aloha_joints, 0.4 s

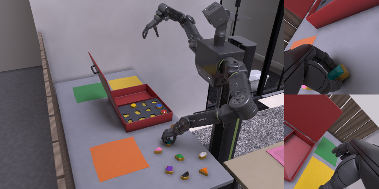R joints 47 109 -8 122 -73 82 -152, 353 -380 438, 0 0 -100, 100 0 0, 81, tips 13 -10 103, 18 89 104, 3 89 105, -11 90 102, -24 88 86. L joints 84 68 -122 113 51 -22 28, 444 248 19, 0 0 -100, -78 63 0, 19, tips 13 -21 104, 20 -53 105, 5 -53 105, -8 -34 56, -18 -33 50. Torso joints 730. Base. Camera 861 1223 951, -22 -83 -51, -96 27 -2
[1.467, 1.193, -2.131, 1.969, 0.892, -0.375, 0.496, 0.24, 0.013, -0.021, 0.104, 0.020, -0.053, 0.105, 0.005, -0.053, 0.105, -0.008, -0.034, 0.056, -0.018, -0.033, 0.050, 0.812, 1.905, -0.144, 2.125, -1.271, 1.427, -2.661, 1.00, 0.013, -0.010, 0.103, 0.018, 0.089, 0.104, 0.003, 0.089, 0.105, -0.011, 0.090, 0.102, -0.024, 0.088, 0.086, 0.730, 0.000, 0.000, 0.000]

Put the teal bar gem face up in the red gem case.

[1.467, 1.193, -2.131, 1.969, 0.892, -0.375, 0.496, 0.03, 0.014, -0.030, 0.103, 0.019, -0.048, 0.104, 0.005, -0.048, 0.104, -0.008, -0.034, 0.054, -0.018, -0.033, 0.049, 0.812, 1.905, -0.144, 2.125, -1.271, 1.427, -2.661, 1.00, 0.013, -0.010, 0.103, 0.018, 0.089, 0.104, 0.003, 0.089, 0.105, -0.011, 0.090, 0.102, -0.024, 0.088, 0.086, 0.730, 0.000, 0.000, 0.000]
